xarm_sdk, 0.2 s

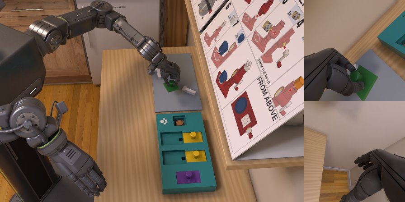R 545 -165 414, 0 0 -100, 100 0 0, 81, tips 13 -10 103, 18 89 104, 3 90 105, -11 90 102, -24 88 86. L 464 467 113, -1 0 -100, -86 -50 0, 7, tips 13 -24 104, 13 -51 105, 5 -37 56, -8 -35 50, -18 -34 45. Base. Camera 857 -400 1093, -32 57 -76, 87 49 0
right.set_servo_cartesian([544.7, -164.6, 413.7, -179.9, 0.1, 90.0])
right.set_gripper_position(850)
right.move_thumb(12.6, -10.4, 103.3)
right.move_index(17.7, 89.0, 104.3)
right.move_middle(3.3, 89.6, 105.3)
right.move_ring(-10.5, 89.9, 102.2)
right.move_little(-23.7, 87.8, 85.8)
left.set_servo_cartesian([464.5, 467.5, 113.4, 179.8, 0.3, -59.8])
left.set_gripper_position(72)
left.move_thumb(13.1, -24.4, 104.4)
left.move_index(13.5, -51.2, 105.4)
left.move_middle(5.1, -36.6, 56.0)
left.move_ring(-8.4, -35.2, 49.6)
left.move_little(-18.3, -33.5, 45.5)
base.move(0.0, 0.0, 0.0)

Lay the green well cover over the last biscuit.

right.set_servo_cartesian([543.8, -164.3, 414.1, -179.9, 0.0, 90.0])
left.set_servo_cartesian([509.7, 416.2, 112.5, 179.7, -0.3, -67.8])
left.set_gripper_position(0)
left.move_thumb(13.8, -29.9, 103.2)
left.move_index(13.9, -45.6, 103.6)
left.move_middle(5.1, -36.6, 55.9)
left.move_ring(-8.4, -35.3, 49.3)
left.move_little(-18.1, -33.6, 45.4)
base.move(-0.1, 0.2, 0.0)
